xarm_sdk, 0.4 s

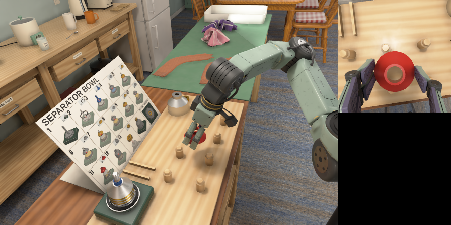R 614 -4 116, 34 -5 -94, -12 -99 1, 69. Base. Camera 418 532 648, 37 -70 -61, -91 -40 -9
arm.set_servo_cartesian([614.2, -4.3, 116.0, 179.4, -20.1, -6.9])
arm.set_gripper_position(489)
base.move(0.0, 0.0, 0.0)

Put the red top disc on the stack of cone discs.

arm.set_servo_cartesian([662.9, 84.9, 147.2, 179.8, -20.7, 2.6])
arm.set_gripper_position(435)
